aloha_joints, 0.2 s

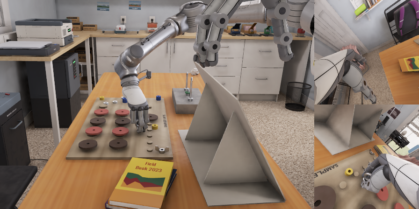R joints 68 58 -84 77 131 -56 -82, 648 -291 27, 0 0 -100, -9 100 0, 12, tips 16 35 134, 25 62 136, 6 64 136, -11 44 66. L joints 62 65 -30 120 65 -98 57, 638 284 388, 0 0 -100, -100 0 0, 104, tips 9 10 133, 25 -112 135, 6 -113 135, -11 -113 131. Torso joints 653. Base. Camera 864 626 453, -27 -90 -34, -96 28 2
[1.078, 1.128, -0.531, 2.094, 1.141, -1.716, 0.999, 1.00, 0.009, 0.010, 0.133, 0.025, -0.112, 0.135, 0.006, -0.113, 0.135, -0.011, -0.113, 0.131, 1.192, 1.012, -1.469, 1.339, 2.279, -0.985, -1.430, 0.12, 0.016, 0.035, 0.134, 0.025, 0.062, 0.136, 0.006, 0.064, 0.136, -0.011, 0.044, 0.066, 0.653, 0.000, 0.000, 0.000]

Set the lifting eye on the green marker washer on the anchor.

[1.078, 1.128, -0.531, 2.094, 1.141, -1.716, 0.998, 1.00, 0.009, 0.010, 0.133, 0.025, -0.112, 0.135, 0.006, -0.113, 0.135, -0.011, -0.113, 0.131, 1.196, 1.014, -1.468, 1.344, 2.278, -0.987, -1.424, 0.00, 0.017, 0.044, 0.131, 0.024, 0.058, 0.135, 0.006, 0.059, 0.134, -0.011, 0.045, 0.063, 0.653, 0.000, 0.000, 0.000]
